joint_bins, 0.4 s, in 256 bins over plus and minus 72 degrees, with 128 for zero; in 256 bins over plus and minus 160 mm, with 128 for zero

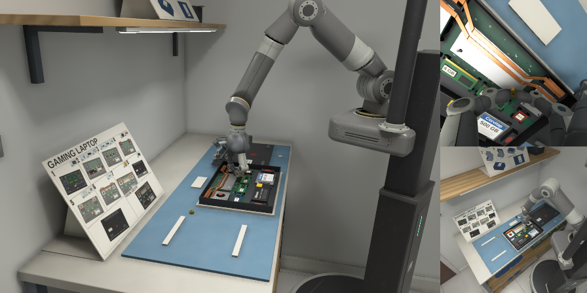R joints -52 45 -14 112 12 28 39, 448 316 46, 4 -2 -100, 93 -36 4, 7, tips 0 -17 158, 30 125 156, 0 13 161, -30 126 156. Torso joints 873. Base. Camera -390 1315 593, 64 -70 -32, -73 -68 2

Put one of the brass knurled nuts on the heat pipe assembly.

110 135 105 125 154 143 190 0 128 128 128 128 128 128 128 128 128 128 128 128 128 128 128 128
